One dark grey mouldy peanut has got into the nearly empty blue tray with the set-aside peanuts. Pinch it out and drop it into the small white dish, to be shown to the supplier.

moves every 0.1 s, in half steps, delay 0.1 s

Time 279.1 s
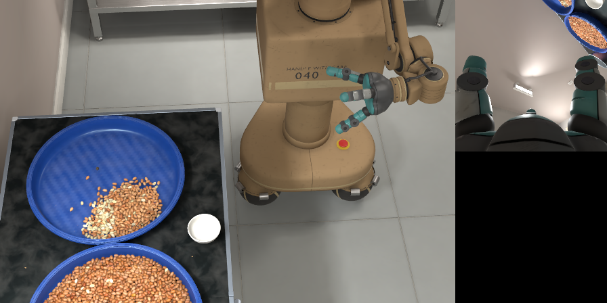C554 R569844536401507486514514402133t500420620i570540620m430540620e596771611

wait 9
R496500500
R480504503495504496500t500504500i497498500m503498500
R457508505490506492500t500507500i494496500m506496500
R429512507486510486500t500510500i492495500m508495500
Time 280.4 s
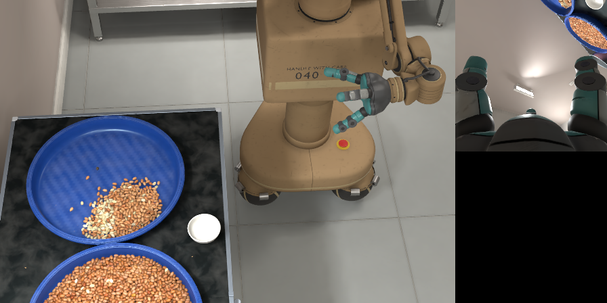C554 R567844536401508487514513402133t500421620i569540620m431540620e595770610

R407518509481514482500t500510499i491495499m509495499
R388526513474520477500t500511499i491495499m509495499
R379532513471522474500t500511500i491495500m509495500
R376534516470522471500t500511500i491495500m509495500
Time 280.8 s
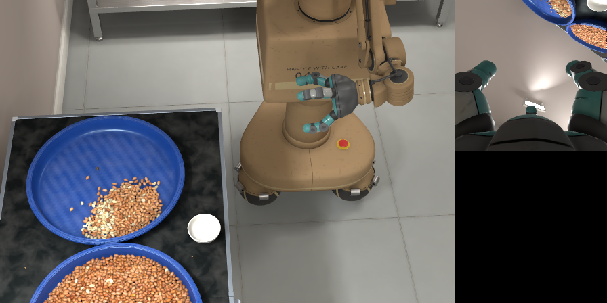C554 R549848538402518495504498400112t500433619i558533620m442533620e586768611

R376536516469522469500t500511500i490494500m510494500
R376540516469524469500t500511500i490494500m510494500
R378542515467524470500t500511499i490494500m510494500
R378544515467524470500t500512496i490494497m510494497
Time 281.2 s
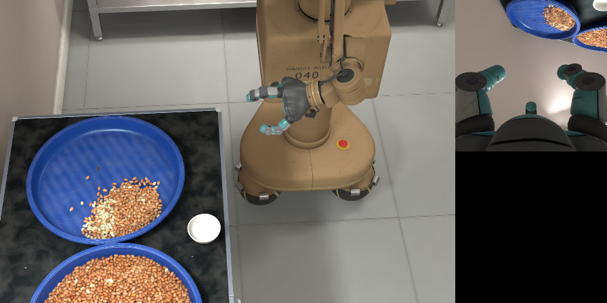C554 R520857542409541506482474405084t500448620i546526620m454526620e574766612

R380546516465524467500t500512493i490494494m510494494
R378548515465524467500t500511492i490494492m510494492
R380550516465526467500t500511493i490494492m510494492
R380552516465526467500t500511496i490494495m510494495
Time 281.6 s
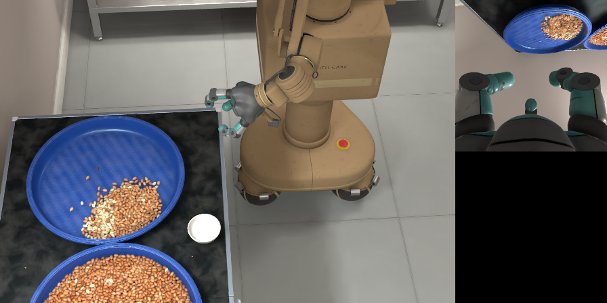C554 R495867545422561509458459419056t500463612i534519614m466519613e561767613

R383554515465524467500t500511498i490494497m510494497
R383556515465524467500t500506500i491495499m509495499
R383558515465524469500t500505500i495497499m505497499
R384560513467524470500t500504500i495497500m505497500
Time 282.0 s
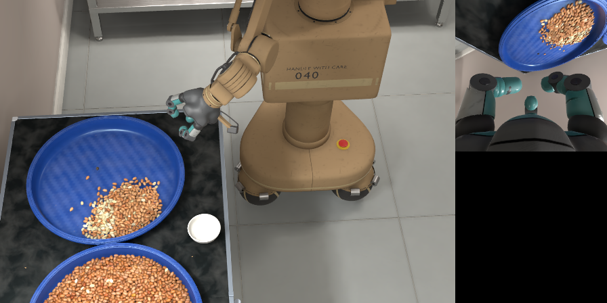C554 R471879549439579505435453440032t500474610i523513610m477513610e546771614

R384562511467522470500t500503498i497498497m503498497
R384566511467522470500t500501500i499499500m501499500
R386568512468522471500t500501499i498499499m502499499
R389570509470522473500t500503498i496497497m504497497
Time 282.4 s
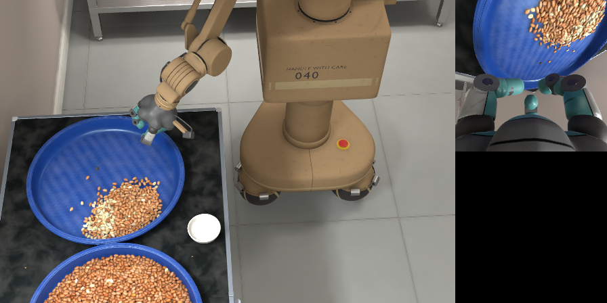C554 R447893552457590493417457464026t500477609i520512609m480512609e529780614

R395572507473520475500t500500501i500500501m500500501
R406568505477516481500t500501500i498499499m502499499
R422560502482510485500t500499502i501501502m499501502
R442546499t500500501
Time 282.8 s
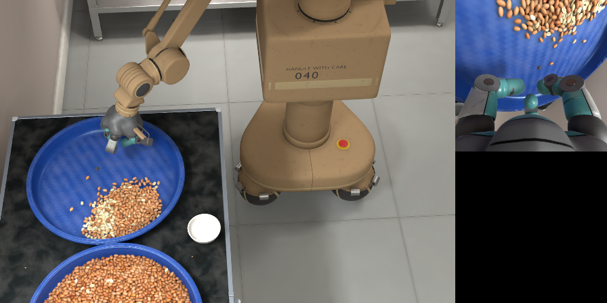C554 R426907553470594482407467483022t500478609i518511608m482511608e512796615

R460534498
R478522496
R488512498
hold
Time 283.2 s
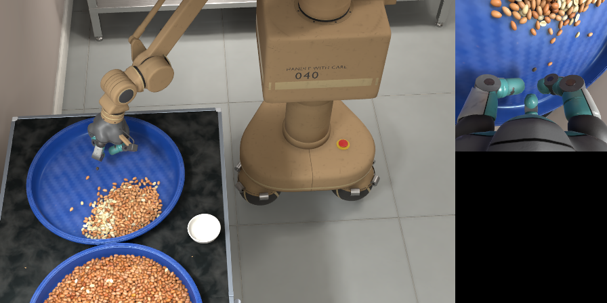C554 R419914553472594480406469484023t500478610i519511610m481511610e506807615

hold
hold
hold
R491506495500502500500
R483514489
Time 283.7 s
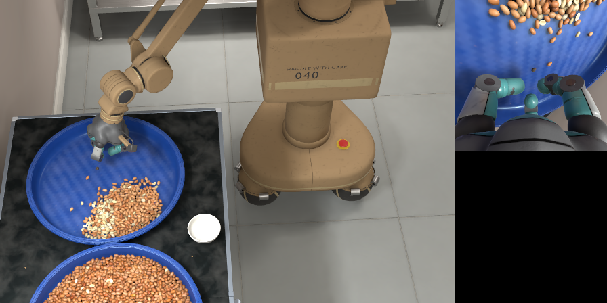C554 R418914552472594480406468484023t500478610i519511610m481511610e505808615

R477526482
R477532482
R483532487
R491528495
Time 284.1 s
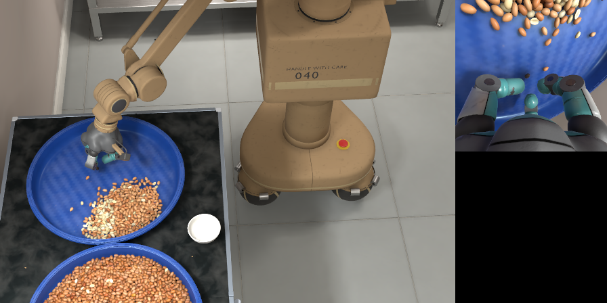C554 R413920549472594480406469485023t500478610i519511610m481511610e503816613

R496522499
R498520499
R500516500
R502512501
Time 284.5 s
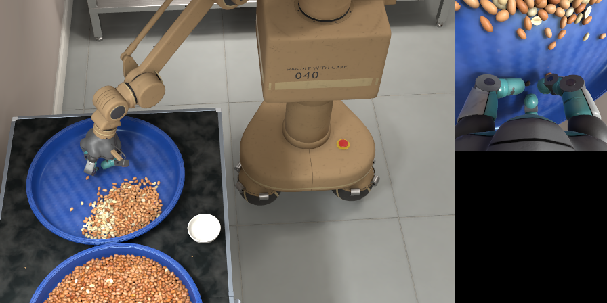C554 R412925549472594480406469485023t500478610i519511610m481511610e502821613

R502508501
R500506500
Rt500498501
hold
Rt500497502
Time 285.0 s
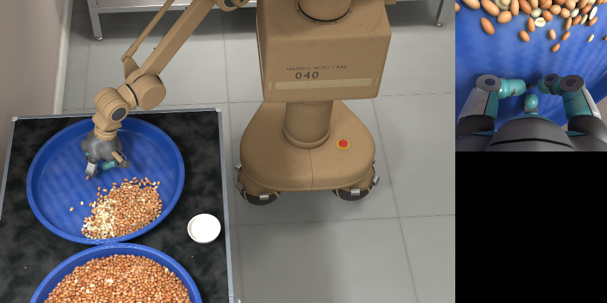C554 R413926549472594480406469485022t500479608i519511610m481511610e502823612

hold
Rt500499502i498499500m502499500
R500508500t500503502i495497503m505497503
R500512500
R498512499t500503502i494497501m505497501
R497512501t500502502i495497499m505497499
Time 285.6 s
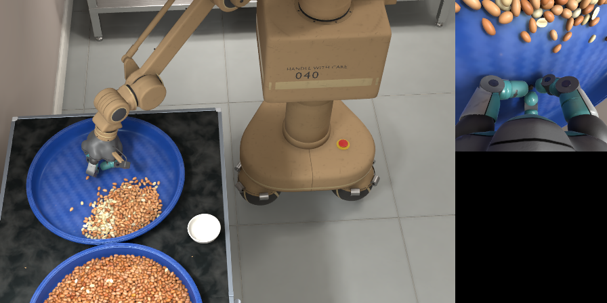C554 R413926549472594480406469485013t500484607i516509613m485509612e502823612

R498512499t500502502i496498498
Rt500502503i496498498m502499500
Rt500501503i496498497m502499499
Rt500497503i500500499m499500501
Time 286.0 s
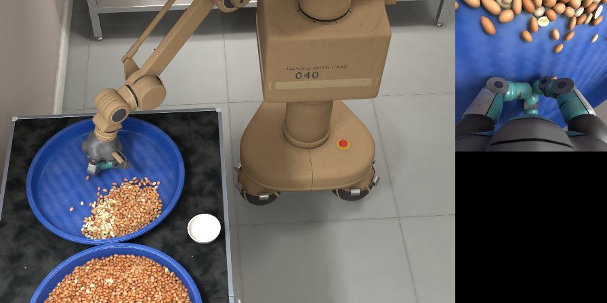C554 R413927549472594480406469485003t500490607i511507611m489506610e502824612

Rt500498501i498499498m502499499
Rt500499500i496498496m504498497
Rt500500499i494497495m505497496
R498506499
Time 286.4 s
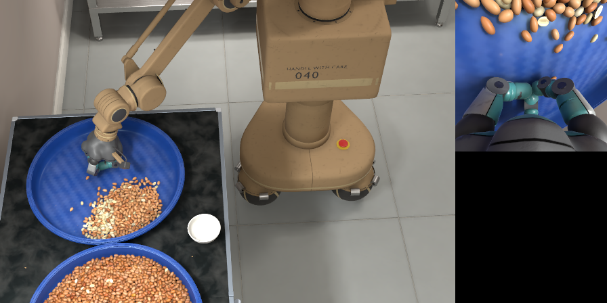C554 R413927549472594480406469485002t500489606i511506610m490506609e502824612

R498498499498500499500i496498497
R498486499t500501500
R500470500
R502458501
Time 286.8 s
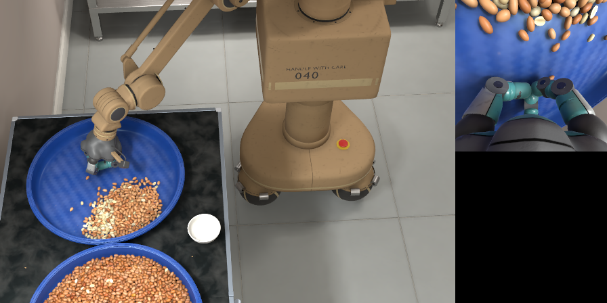C554 R413925549472594480406469485002t500489607i510506610m490506609e502823612

R503450497
R506448496t500502498
R511456494t500501499i499499499m502498498
R511470494
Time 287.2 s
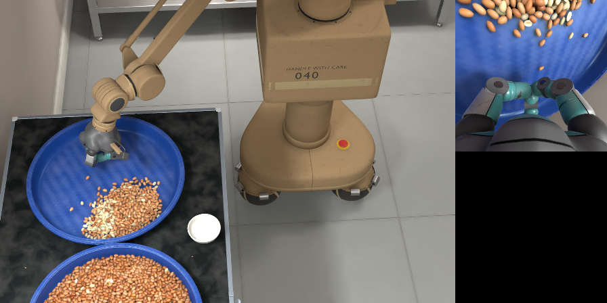C554 R413916548472594480406469485002t500489607i510506610m491505609e503815613

R507484494
Rt500502499i498499499m503498497
Rm503498497
Rm503497497
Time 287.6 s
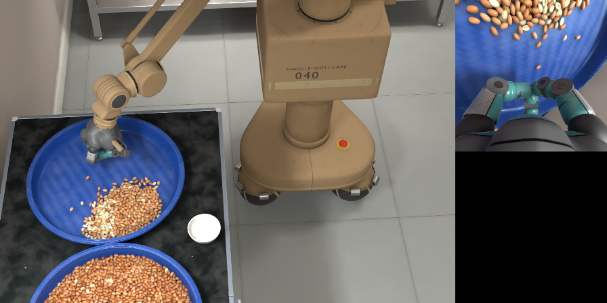C554 R415912547472594480406469485002t500489607i510506610m491505610e505812613

R503498499m503497497
R517492489500498500500
R534484479500494500500t500502498m503497496
R554478465500490500500m503497496
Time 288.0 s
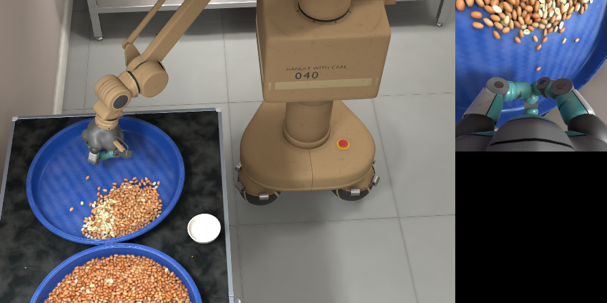C554 R417911546472594479406469484001t500489607i510506611m491505610e505811613

R569474456500488500500m503497496
R578476447502488501500i499498499m502497497
R584482444502486501500i499498499m502497497
R586486443500484500500i499498499m502497497
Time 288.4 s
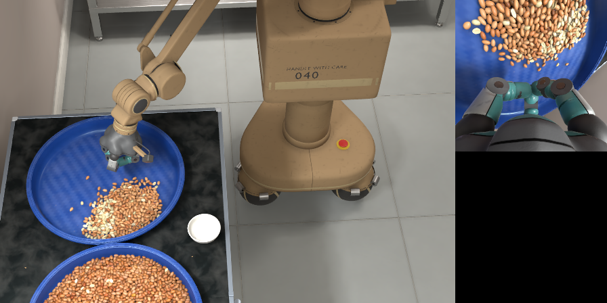C554 R429907537473594478408468477001t500489607i510506611m491505610e512804609

R586488443501484498500i499498499m502497497
R587492441501484498500t500503498i499498499m502497497
R587498441501482498500i499498499m502497497
R586502443500482500500i499498499m502497497
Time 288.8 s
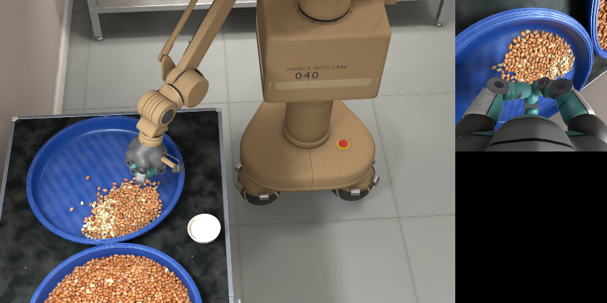C554 R449905523477594475411469465001t500489607i510506611m491505610e520799604

R586504443500484500500i499498498m502497496
R585508441500484500500i499498498m502497496
R585512441501484498500m502497497
R584520444501484498500m502497497
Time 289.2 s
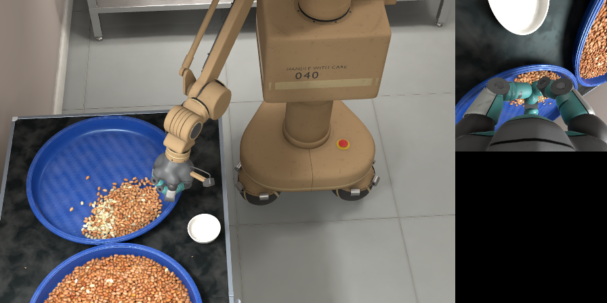C554 R467906511480594473416469455001t500490607i510506611m490506609e527799599

R580526447500484500500m502497497
R569532454498486499500m502497497
R557534462498490499500m502497497
R538532474501492498500t500502497i499498498m503496497
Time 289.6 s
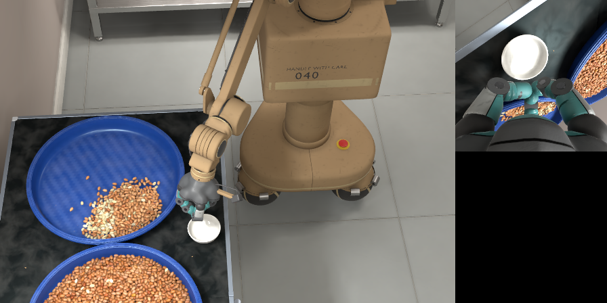C554 R483912500483594471421469447001t500490607i510506611m490506609e533803592

R524528483m502497497
R514520492500496500500t500502498i499498499m502497497
R508512497i499498499m502497497
R503506499i499498499m502497497
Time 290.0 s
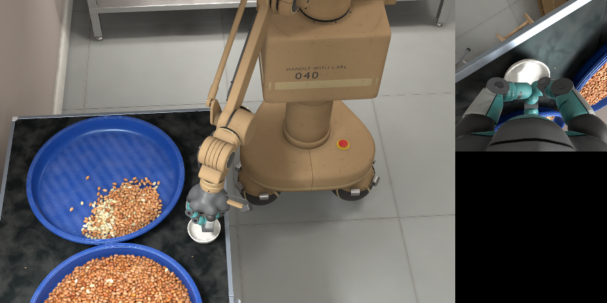C554 R487917497484594471423470444001t500490607i510506611m491505609e535808589

Ri499498499m502497498
Ri499498499m502497498
Ri499498499m502497498
Ri499498499m502497497
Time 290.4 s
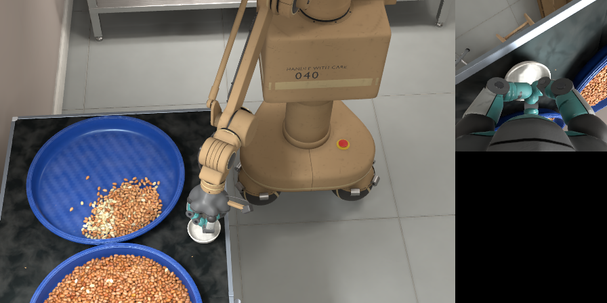C554 R488918497484594471423469444001t500490607i510506611m491505610e535809589

Rm502497497
Rt500501499i499499499m501498499
R500496500t500499500i500500499m500500501
R499490502i501500500
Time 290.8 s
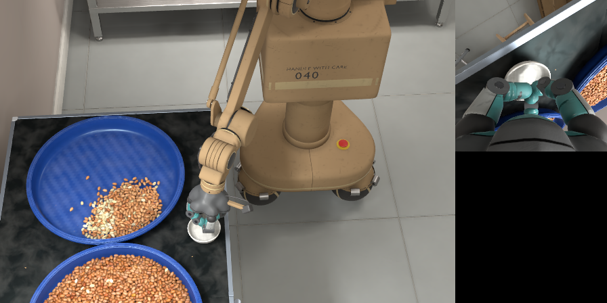C554 R488918497484594471423469444001t500490607i510506611m491505610e535809589

R501480503t500499500m499501500
R502464505t500495501i503502502m496502502
R505444510t500491502i506504500m493504500
R510424519t500489502i510506500m489506501
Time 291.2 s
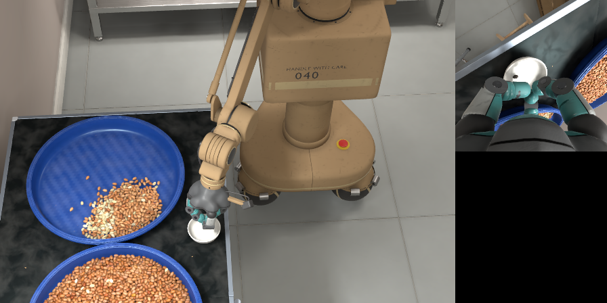C554 R488913497484594471423469444006t500486608i512507612m489506611e536805590

R515408527t500490501i510506499m490506500
R518410532i507504499m493504499
R516426532
R512448524
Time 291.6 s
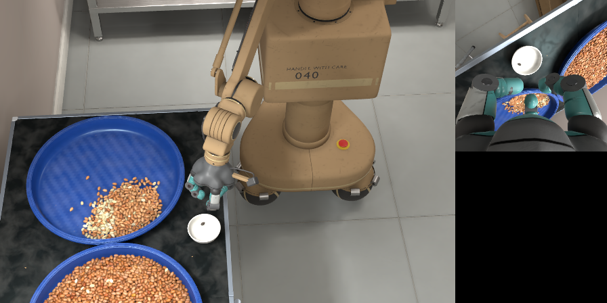C554 R491895503484594470423469444028t500475609i521512610m479512610e539791597

R509466516
R505482508
hold
R500498500
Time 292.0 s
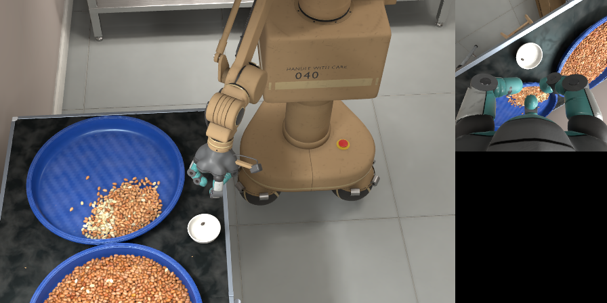C554 R493889506484594470423469444030t500475609i522513610m478512610e542783601

hold
hold
hold
hold
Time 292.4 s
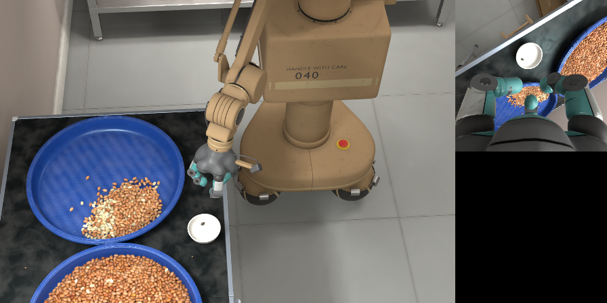C554 R492889506484594471423469444030t500475609i522513610m478513610e542783601

hold
hold
hold
hold
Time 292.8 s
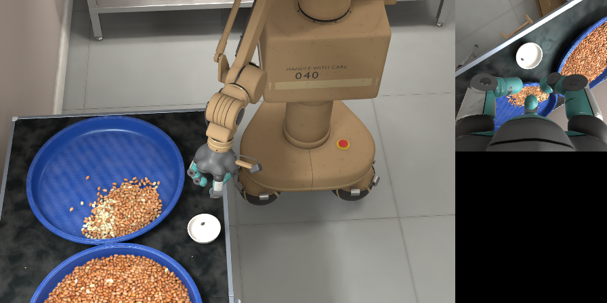C554 R492889506484594471423469444030t500475609i522513610m478513610e542783601

done
